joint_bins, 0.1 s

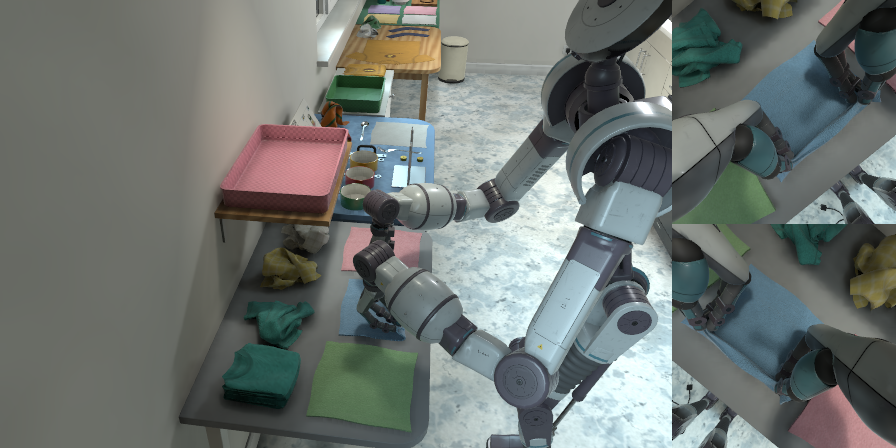R joints 31 20 -32 104 34 -106 30, 492 -73 777, -64 -1 -77, 76 18 -63, 0, tips 23 47 154, 30 66 156, 6 60 154. L joints 31 25 -33 106 38 -104 32, 487 102 776, -64 -1 -77, -76 17 63, 0, tips 21 -47 154, 31 -61 155, 6 -62 154. Torso joints 535. Base. Camera 456 1285 1892, 13 -82 -56, -99 -15 -1

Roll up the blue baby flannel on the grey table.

128 128 128 128 128 128 128 0 127 114 132 128 140 131 128 137 130 128 128 128 128 128 128 128 0 127 142 132 128 116 131 128 120 130 128 128 128 128
